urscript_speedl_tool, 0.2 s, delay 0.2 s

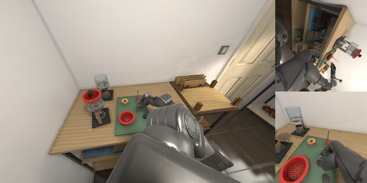R 12 523 444, -57 82 -6, -11 0 99, 2, tips 15 34 124, 16 59 126, 7 44 64, -10 41 57, -21 41 52. L -261 531 -5, 45 -42 79, 8 -86 -50, 96, tips 15 12 123, 21 -106 124, 4 -106 125, -13 -107 122, -28 -104 102. Base. Head -63 41. Camera 1482, 0 65 76, 100 0 0

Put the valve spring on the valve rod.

speedl(in_tool([0.094, 0.143, -0.130, -0.22, -0.02, 0.31]), a=5) # right
rq_move(255) # right
set_thumb([0.000, 0.000, 0.000]) # right
set_index([0.000, 0.000, 0.000]) # right
set_middle([0.000, 0.000, 0.000]) # right
set_ring([0.000, 0.003, -0.005]) # right
set_little([0.000, 0.000, 0.000]) # right
speedl(in_tool([0.000, 0.000, 0.000, 0.00, 0.00, 0.00]), a=5) # left
rq_move(0) # left
set_thumb([0.000, 0.000, 0.000]) # left
set_index([0.000, 0.000, 0.000]) # left
set_middle([0.000, 0.000, 0.000]) # left
set_ring([0.000, 0.000, 0.000]) # left
set_little([0.000, 0.000, 0.000]) # left
set_base([0.000, 0.000, 0.00])
set_head([0.00, 0.00])
